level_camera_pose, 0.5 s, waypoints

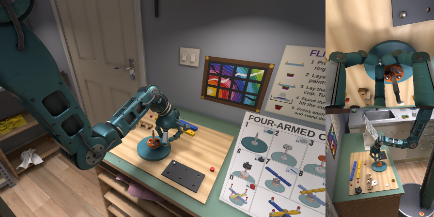R 16 489 561, 0 100 -1, -95 0 -30, 9, tips 0 -12 136, 11 6 136, -11 7 135. Base. Camera 547, -1 50 87, 100 1 0
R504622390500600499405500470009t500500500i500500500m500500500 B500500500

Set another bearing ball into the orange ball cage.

R494621395500600500409500458000t500502499i497498498m503498498
